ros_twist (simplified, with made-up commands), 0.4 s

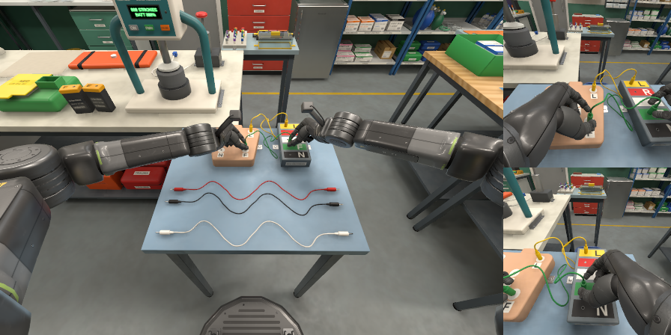R 609 -136 71, 14 55 -83, 96 -27 -1, 9, tips 15 30 124, 16 64 125, 6 44 73, -10 40 65, -22 39 59. L 591 24 73, 18 -59 -78, -97 -26 -2, 7, tips 15 -31 124, 15 -63 125, 6 -43 71, -10 -40 65, -21 -39 58. Base. Head 0 49. Camera 76 -1 557, 65 0 -76, 0 -100 0

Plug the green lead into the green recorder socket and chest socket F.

right_twist: {linear: {x: -0.002, y: 0.002, z: 0.000}, angular: {x: 0.00, y: 0.00, z: 0.00}}
right_gripper: {position: 0.003}
right_thumb: {thumb_x: 0.000, thumb_y: 0.010, thumb_z: 0.000}
right_index: {index_x: 0.000, index_y: -0.009, index_z: 0.000}
right_middle: {middle_x: 0.000, middle_y: 0.000, middle_z: 0.000}
right_ring: {ring_x: 0.000, ring_y: 0.000, ring_z: 0.000}
right_little: {little_x: 0.000, little_y: 0.000, little_z: 0.000}
left_twist: {linear: {x: 0.000, y: 0.002, z: -0.001}, angular: {x: 0.00, y: 0.00, z: 0.00}}
left_gripper: {position: 0.002}
left_thumb: {thumb_x: 0.000, thumb_y: -0.011, thumb_z: 0.000}
left_index: {index_x: 0.003, index_y: 0.009, index_z: 0.000}
left_middle: {middle_x: 0.001, middle_y: -0.002, middle_z: 0.005}
left_ring: {ring_x: 0.000, ring_y: 0.000, ring_z: 0.000}
left_little: {little_x: -0.001, little_y: 0.000, little_z: 0.004}
cmd_vel: {linear: {x: 0.000, y: 0.000}, angular: {z: 0.000}}
head: {pan: 0.00, tilt: 0.00}
